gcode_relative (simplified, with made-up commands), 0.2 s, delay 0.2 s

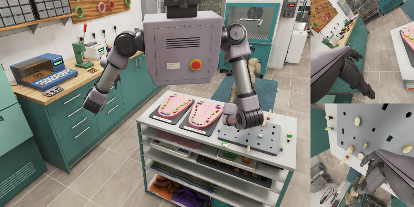R 282 -469 147, 72 -69 7, -4 -14 -99, 39, tips 15 10 124, 24 83 126, 5 43 74, -11 40 66, -27 38 59. L 445 380 298, 0 0 -100, -100 0 0, 96, tips 15 12 123, 26 -105 124, 5 -106 125, -16 -106 122, -40 -102 103. Base. Camera -872 98 922, 85 2 -52, -1 -100 -5

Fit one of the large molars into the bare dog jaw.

T1 G91 G1 X1.7 Y-3.5 Z-2.9 A9.3 B-7.3 C-8.0 S38.9
